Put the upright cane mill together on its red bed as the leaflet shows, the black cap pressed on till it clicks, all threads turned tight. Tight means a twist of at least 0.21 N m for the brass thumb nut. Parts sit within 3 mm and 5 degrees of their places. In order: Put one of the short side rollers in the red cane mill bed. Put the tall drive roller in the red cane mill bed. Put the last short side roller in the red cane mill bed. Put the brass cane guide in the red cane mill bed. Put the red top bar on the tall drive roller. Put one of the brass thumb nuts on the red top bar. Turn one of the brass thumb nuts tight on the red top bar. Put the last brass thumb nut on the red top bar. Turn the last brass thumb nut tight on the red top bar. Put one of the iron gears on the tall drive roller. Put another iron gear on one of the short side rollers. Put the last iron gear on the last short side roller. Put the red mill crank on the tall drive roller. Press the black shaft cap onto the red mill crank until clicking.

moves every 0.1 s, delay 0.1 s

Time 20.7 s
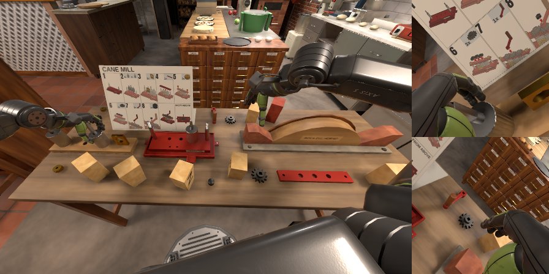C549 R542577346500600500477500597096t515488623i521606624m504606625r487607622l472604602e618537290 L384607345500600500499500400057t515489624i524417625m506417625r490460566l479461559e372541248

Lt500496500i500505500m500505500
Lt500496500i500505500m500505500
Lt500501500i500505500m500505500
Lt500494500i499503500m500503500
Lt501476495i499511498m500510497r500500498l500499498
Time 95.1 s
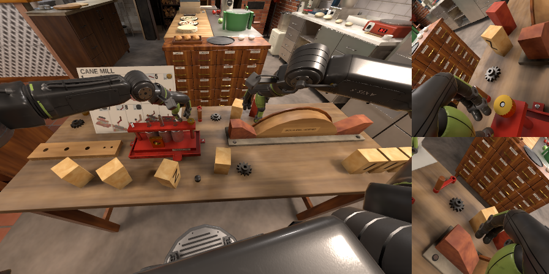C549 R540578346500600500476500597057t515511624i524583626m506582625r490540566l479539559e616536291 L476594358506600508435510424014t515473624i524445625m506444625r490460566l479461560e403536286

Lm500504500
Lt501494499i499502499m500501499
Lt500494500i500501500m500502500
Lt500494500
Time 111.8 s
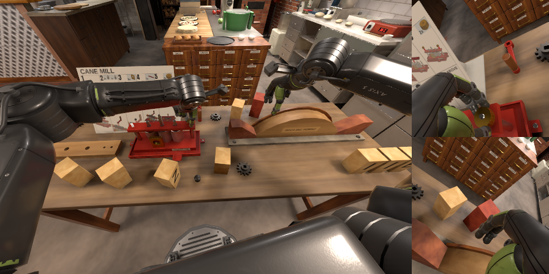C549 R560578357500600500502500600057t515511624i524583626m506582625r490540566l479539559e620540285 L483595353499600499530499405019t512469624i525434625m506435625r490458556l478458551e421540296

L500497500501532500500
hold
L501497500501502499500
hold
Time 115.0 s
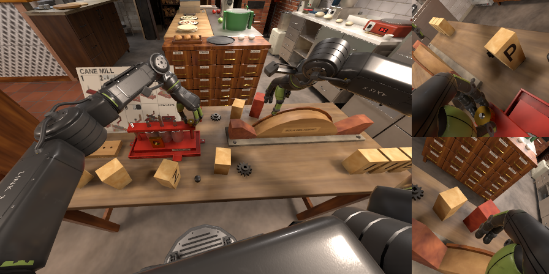C549 R560578356500600500502500600057t515511624i524583626m506582625r490540566l479539559e621540284 L483595353501600500406501534018t522468624i525433625m504438624r490457556l478458551e429554298

L500499495500476500500
L500499496500484500500
L501499497499495500500t493461480i495522492m502518492
L501499498
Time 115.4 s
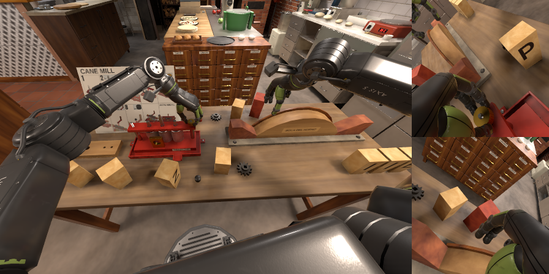C549 R561577356500600500502500600057t515511624i524583626m506582625r490540566l479539559e621540284 L483595353500600501400500509019t515468623i526434625m504435625r490457556l478458551e420555296

hold
Lt498473489i498515495m499512495
Lt499493498i500503499m499503499
Lt500501500i500498500m499499500
Lt500503500i500496500m500496500
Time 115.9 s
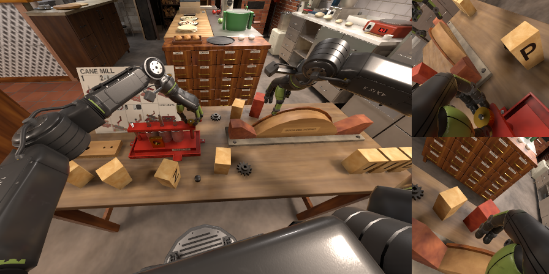C549 R561578356500600500502500600057t515511624i524583626m506582625r490540566l479539559e621540284 L483595353500600500400500508021t514470624i525434625m506434625r490457556l478458551e420555296

Lt499507499i500493500m500493500r500500501l500500501
Lt500511499i500492500m500489500r500503503l501502503
Lt500509500i499496500m501494500r500502506l501503504
Lt501504501m501499500r500500504l500501504
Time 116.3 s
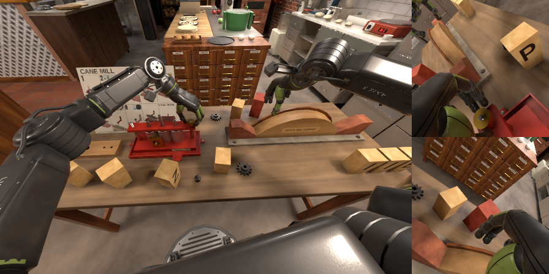C549 R560578356500600500502500600057t515511624i524583626m506582625r490540566l479539559e621540284 L483595353500600500400500509036t514478624i525427625m506427625r490458557l478458552e420555296

L499496499t501500501r500500503l500500503
L499487499r500500502l500500503
L499476499t500499500r500500502
L499469499t500499500r500500502
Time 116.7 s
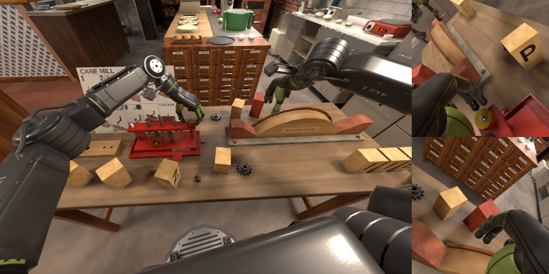C549 R560578356500600500502500600057t515511624i524583626m506582625r490540566l479539559e621540284 L483593353500600500400500509041t515482624i524426625m507426625r490459562l478460557e420554296

L499467498r500500502l501500501e504479501
L499471499
L499479499r500500502
L500490498r500501501l500501501
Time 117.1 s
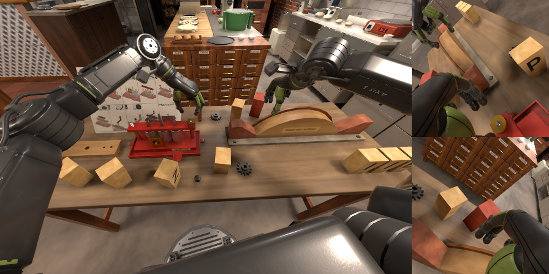C549 R560577356500600500502500600057t515511624i524583626m506582625r490540566l479539559e621540284 L483580353500600500400500509040t515481624i524426625m507426625r490459565l479460559e421546296

hold
L499499499
hold
hold
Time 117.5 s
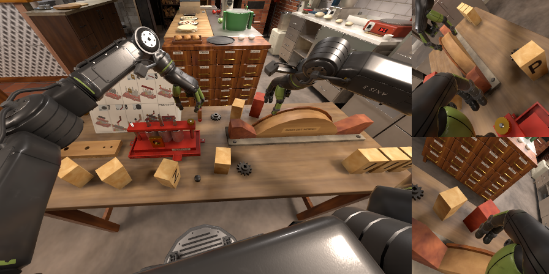C549 R560577356500600500502500600057t515511624i524583626m506582625r490540566l479539559e621540284 L483577353500600500400500509040t515481624i524426625m507426625r490460566l478461560e422545296

B500501498
B501508491
B504519479
B506531465
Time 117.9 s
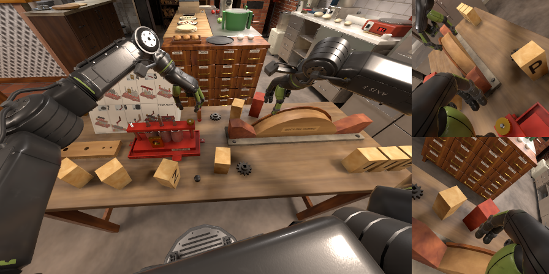C549 R560578356500600500502500600057t515511624i524583626m506582625r490540566l479539559e620540284 L483577353500600500400500509040t515481624i524426625m507426625r490460566l478461560e421545296

B509542453
B511551443
B512557435
B513560431
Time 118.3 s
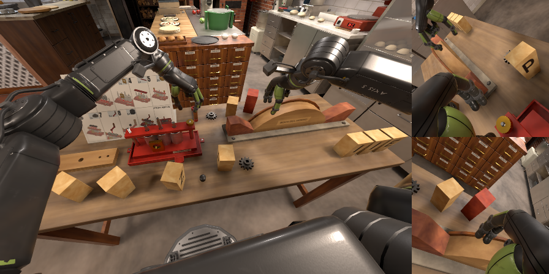C549 R559577356500600500502500600057t515511624i524583626m506582625r490540566l479539559e619539285 L482577353500600500400500509040t515481624i524426625m507426625r490460566l478461560e420545297

B515562429
B515561430
B513558433
B511553439
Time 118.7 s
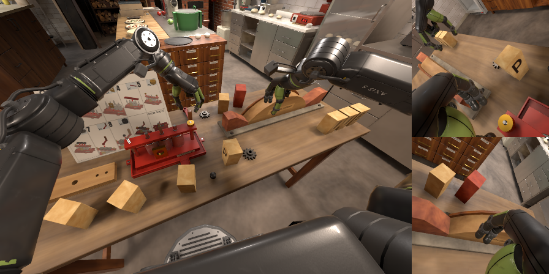C549 R560577357500600500502500600057t515511624i524583626m506582625r490540566l479539559e621540285 L483577353500600500400500509040t515481624i524426625m507426625r490460566l478461560e422545297

B510545448
B507535460
B505524473
B502512486
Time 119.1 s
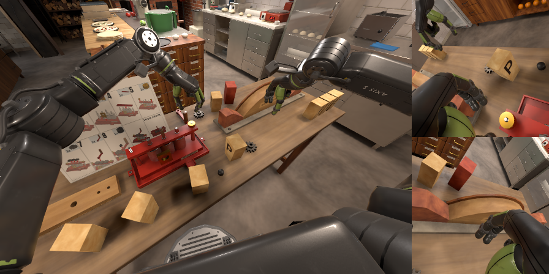C549 R561577357500600500502500600057t515511624i524583626m506582625r490540566l479539559e622540285 L484577353500600500400500509040t515481624i524426625m507426625r490460566l478461560e423545297

hold
hold
hold
hold
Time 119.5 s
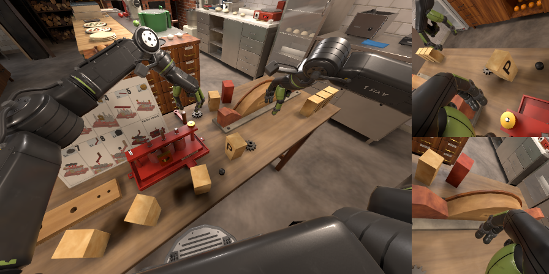C549 R561577356500600500502500600057t515511624i524583626m506582625r490540566l479539559e621540284 L484577353500600500400500509040t515481624i524426625m507426625r490460566l478461560e422545297

hold
L498486499t500503500i500497500m500497500
L499471498
L496459497
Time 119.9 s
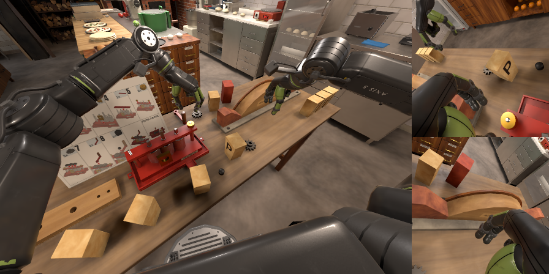C549 R560577356500600500502500600057t515511624i524583626m506582625r490540566l479539559e621540284 L483575353500600500400500509041t515481624i524425625m507425625r490460566l478461560e422544296

L488457495500498500500
L473468491500492500500e478484490
L458483488500486500500e457493482
L449493486500484500500e450500477
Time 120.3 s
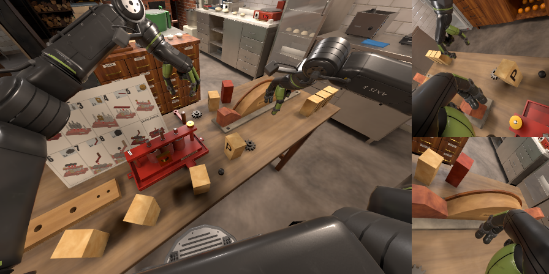C549 R560577356500600500502500600057t515511624i524583626m506582625r490540566l479539559e620540284 L477559351500600500400500504046t515484624i524423625m507423625r490460566l478461560e418536294

R499498499 L447497485500484500500e451505473
L448499485500484500500e456503472
L449499485500484500500
L449498484500484500500
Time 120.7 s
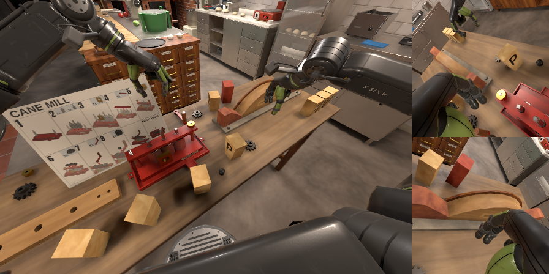C549 R561577356500600500502500600057t515511624i524583626m506582625r490540566l479539559e621540284 L456558345500600500402500479046t515484624i524423625m507423625r490460566l478461560e398537283

L448499484500484500500
L447499485500484499500
L447499485499484500500e475500467
L448499485499484500500
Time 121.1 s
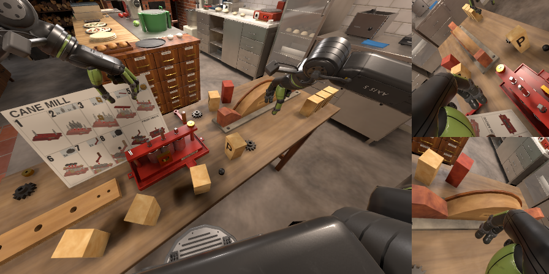C549 R561577357500600500502500600057t515511624i524583626m506582625r490540566l479539559e621540284 L433558339500600501410501456046t515484624i524423625m507423625r490460566l478461560e383540268

L449498484500484500500
L448499484500484500500
L448499485500484501500
L448499485500484501500
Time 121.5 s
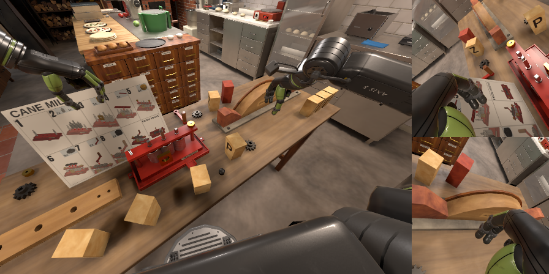C549 R561577357500600500502500600057t515511624i524583626m506582625r490540566l479539559e621540285 L411558332501600500424501435046t515484624i524423625m507423625r490460566l478461560e374541253

L448499484500484500500e490501472
L448499484500484500500e492499475
L449499485500484501500
L449499485500484501500
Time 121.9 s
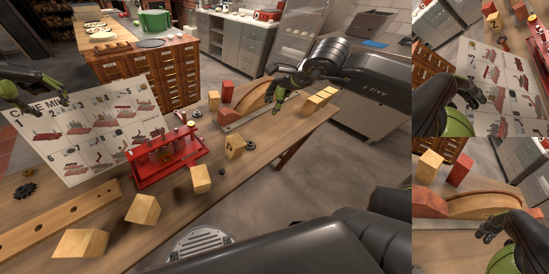C549 R561577357500600500502500600057t515511624i524583626m506582625r490540566l479539559e621540285 L388558326500600501442501418046t515484624i524423625m507423625r490460566l478461560e369542241

L449499485500484500500
L449499484499484500500
L449499484499484501500
L449499484500484501500
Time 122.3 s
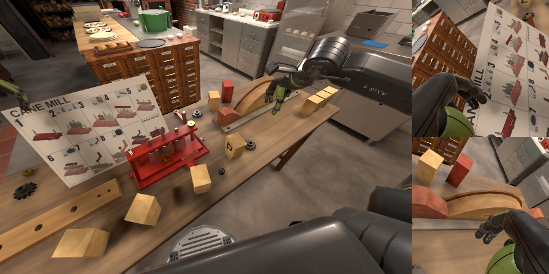C549 R561577357500600500502500600057t515511624i524583626m506582625r490540566l479539559e621540285 L366558320501600500464500407046t515484624i524423625m507423625r490460566l478461560e368543234

L450499485501485501500e499497492
L449499484500484501500
L451501485500483501500
L455508486500483501500
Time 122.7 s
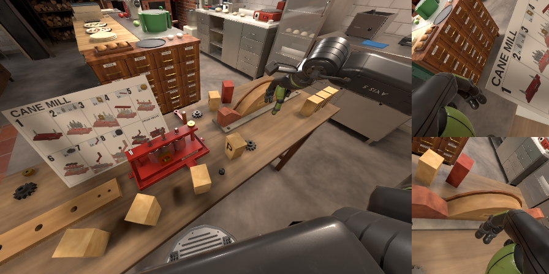C549 R561577357500600500502500600057t515511624i524583626m506582625r490540566l479539559e621540285 L343558313500600500487500401046t515484624i524423625m507423625r490460566l478461560e367543231

L461517488500484501500
L471530491500490501500
L481542493
L490549496
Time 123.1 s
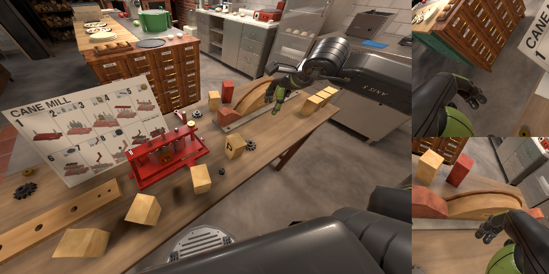C549 R561577357500600500502500600057t515511624i524583626m506582625r490540566l479539559e621540285 L326566309500600500509500400046t515484624i524423625m507423625r490460566l478461560e367545229

L497550498
L500551499
L501551499e499510491
L501551499e499507494
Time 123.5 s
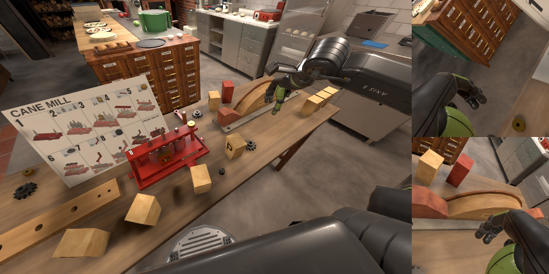C549 R561577357500600500502500600057t515511624i524583626m506582625r490540566l479539559e621540285 L323589308500600500509500400046t515484624i524423625m507423625r490460566l478461560e367551225

L501550499
L501542498
L501531499
L501516499
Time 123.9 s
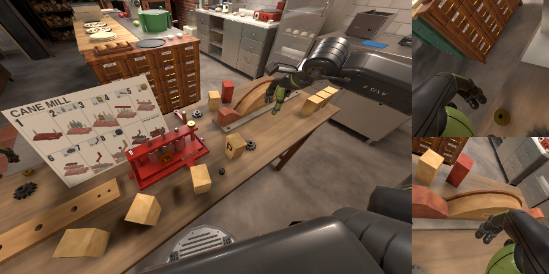C549 R561577357500600500502500600057t515511624i524583626m506582625r490540566l479539559e621540285 L323610308500600500509500400046t515484624i524423625m507423625r490460566l478461560e367555224

hold
hold
L501498500
hold
L503501503
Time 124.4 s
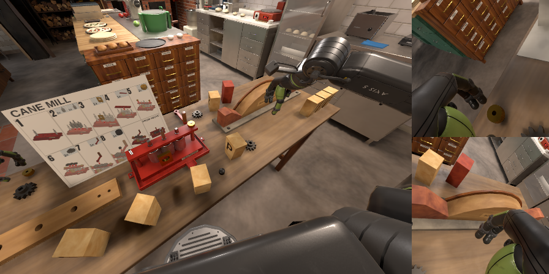C549 R561577357500600500502500600057t515511624i524583626m506582625r490540566l479539559e621540285 L323615308500600500509500400046t515484624i524423625m507423625r490460566l478461560e367556224

L505505509
L506510510
L504515506
L502517502
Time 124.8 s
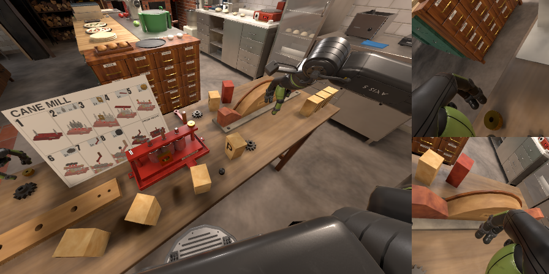C549 R561577357500600500502500600057t515511624i524583626m506582625r490540566l479539559e621540285 L325617311500600500509500400046t515484624i524423625m507423625r490460566l478461560e367557227

L501517500500500501500
L501512499
L501505499
hold
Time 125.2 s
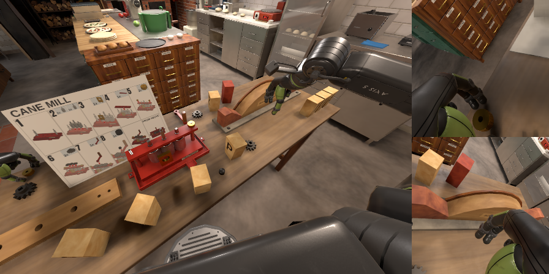C549 R561577357500600500502500600057t515511624i524583626m506582625r490540566l479539559e621540285 L325624312500600501509501400046t515484624i524423625m507423625r490460566l478461560e367559228

hold
hold
L500500499t500494500i500505500m500505500
L500497499
Li500505500m500505500
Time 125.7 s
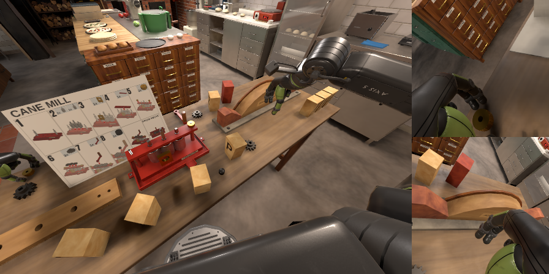C549 R561577357500600500502500600057t515511624i524583626m506582625r490540566l479539559e621540285 L325624312500600500509500400042t515482624i524425625m507425625r490460566l478461560e367559228

Lt500495500i500505500m500505500
Lt500496500i500505500m500504500
Lt500496500i500505500m500505500
Lt500496500i500505500m500504500
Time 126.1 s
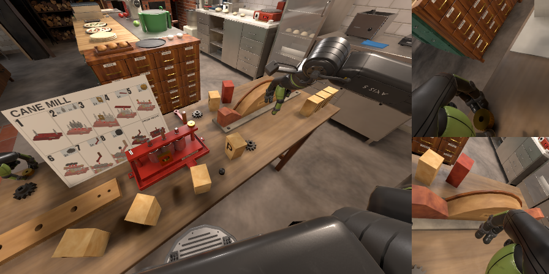C549 R561577357500600500502500600057t515511624i524583626m506582625r490540566l479539559e621540285 L325624312500600500509500400029t515476624i524431625m507431625r490460566l478461560e367559228

Lt500495500i500505500m500505500
Lt500501500i500505500m500502500
Lt500498500i500501500m500501500
Lt501491498i499503499m500503499r500500499l500500499
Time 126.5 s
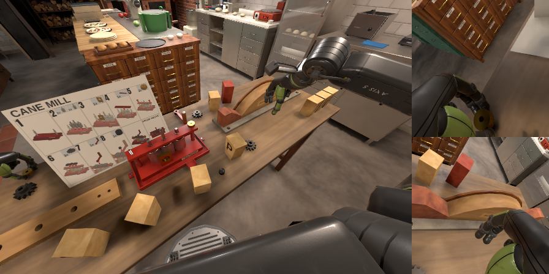C549 R561577357500600500502500600057t515511624i524583626m506582625r490540566l479539559e621540285 L325624312500600500509500400025t515475625i524436626m507434626r490460566l478461560e367559228

Lt501483496i499505498m499506498r500500497l501500497
Lt502481494i499508497m499508496
Lr500500497l501499497
Lt502483495i498510498m500509497r500500497l501499497
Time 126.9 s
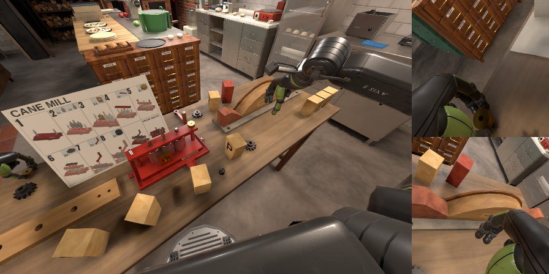C549 R561577357500600500502500600057t515511624i524583626m506582625r490540566l479539559e621540285 L325624312500600500509500400022t515472624i524436625m506435625r490460563l479461557e367559228

hold
Lr500500497l500500498
hold
L502498500r500499497l500500498
